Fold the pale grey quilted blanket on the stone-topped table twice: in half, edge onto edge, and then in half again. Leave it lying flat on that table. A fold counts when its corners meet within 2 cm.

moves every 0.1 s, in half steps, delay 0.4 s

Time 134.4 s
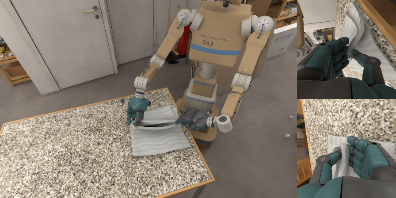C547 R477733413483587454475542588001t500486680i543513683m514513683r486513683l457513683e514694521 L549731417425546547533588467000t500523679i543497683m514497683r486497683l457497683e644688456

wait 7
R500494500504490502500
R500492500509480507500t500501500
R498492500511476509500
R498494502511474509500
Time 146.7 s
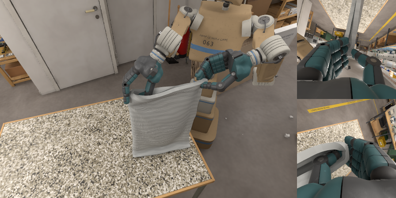C547 R480625373438566457422441522000t500480679i543504683m514504683r486504683l457504683e531627470 L556617388411546492519520404001t500524679i543497683m514497683r486497683l457497683e651650430

hold
L502492504
R501496506
Lt500496499
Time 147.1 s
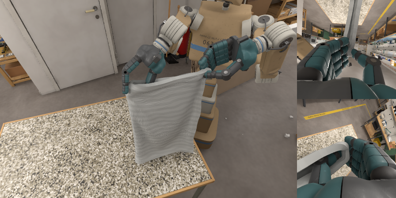C547 R481615372435561454425440527000t500480679i543504683m514504683r486504683l457504683e531624470 L556607387410541487520512403001t500524679i543497683m514497683r486497683l457497683e651646429

Lt500497500
hold
hold
hold
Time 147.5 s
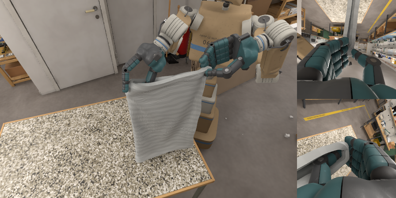C547 R481614372435560454425439527000t500480679i543504683m514504683r486504683l457504683e531624470 L556605387409540486520510403001t500524679i543497683m514497683r486497683l457497683e651646429

hold
hold
hold
hold
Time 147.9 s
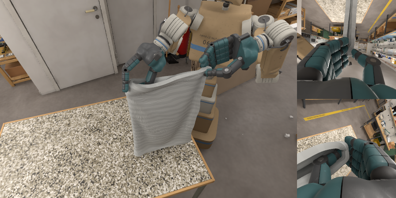C547 R481614372435560454425439527000t500480679i543504683m514504683r486504683l457504683e531624470 L556605387409540486520510403001t500524680i543497683m514497683r486497683l457497683e651646429

hold
hold
hold
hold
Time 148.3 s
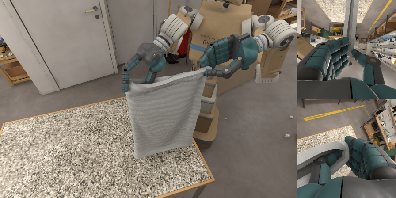C547 R481614372435560454425439527000t500480679i543504683m514504683r486504683l457504683e531624470 L556606387409540486520510403001t500524680i543497683m514497683r486497683l457497683e651646429

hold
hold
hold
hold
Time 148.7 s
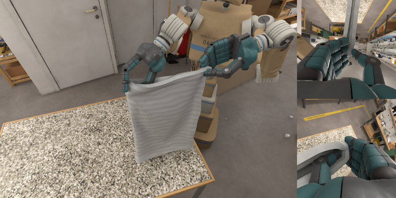C547 R481614372435560454425439527000t500480679i543504683m514504683r486504683l457504683e531624470 L556606387409540486520510403001t500524680i543497683m514497683r486497683l457497683e651646429

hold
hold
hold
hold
